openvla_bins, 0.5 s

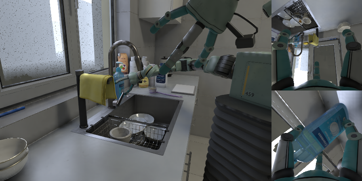R -106 -52 1217, -84 32 43, -13 66 -74, 114, tips 0 -50 153, 71 41 146, -46 42 150. L 89 -89 389, -47 57 67, -37 56 -74, 142, tips 0 82 147, 71 -42 147, -71 -41 147. Camera 635, 2 -96 -28

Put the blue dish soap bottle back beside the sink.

128 128 128 128 128 128 237 128 92 124 128 128 128 110 152 126 128 128 128 128 128 128 255 128 128 128 128 128 128 128 128 128
